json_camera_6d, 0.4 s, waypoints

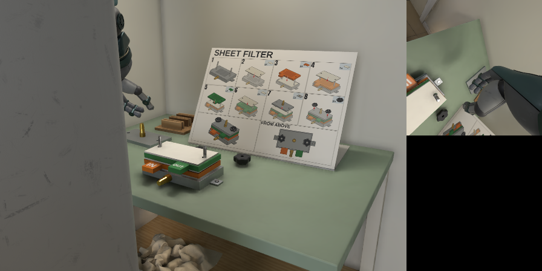R -148 -68 897, 66 61 44, -68 22 71, 32, tips 16 25 124, 24 71 125, 6 72 124. Base. Camera 361, -2 -95 -32
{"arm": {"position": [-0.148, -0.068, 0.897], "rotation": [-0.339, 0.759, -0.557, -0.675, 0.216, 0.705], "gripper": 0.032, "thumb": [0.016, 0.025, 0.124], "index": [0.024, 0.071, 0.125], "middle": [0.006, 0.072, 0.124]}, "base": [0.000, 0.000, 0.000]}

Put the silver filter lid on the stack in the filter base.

{"arm": {"position": [-0.174, -0.081, 1.004], "rotation": [-0.820, 0.505, -0.269, -0.387, -0.145, 0.910], "gripper": 0.026, "thumb": [0.015, 0.026, 0.124], "index": [0.024, 0.068, 0.125], "middle": [0.006, 0.069, 0.125]}, "base": [0.000, 0.000, -0.001]}
